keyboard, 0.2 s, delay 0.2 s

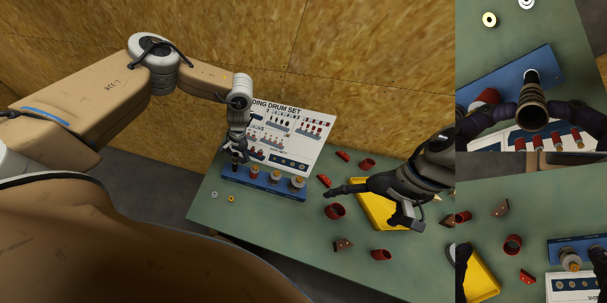R 337 397 129, 0 100 0, -88 0 47, 126, tips 0 -74 146, 0 74 147. L 33 520 375, 0 100 1, -73 0 68, 25, tips 0 22 130, 0 -20 130. Base. Head 28 51. Camera 659, 0 78 62, 100 0 0

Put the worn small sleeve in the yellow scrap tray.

L> d25 r3 s20 e8 x15
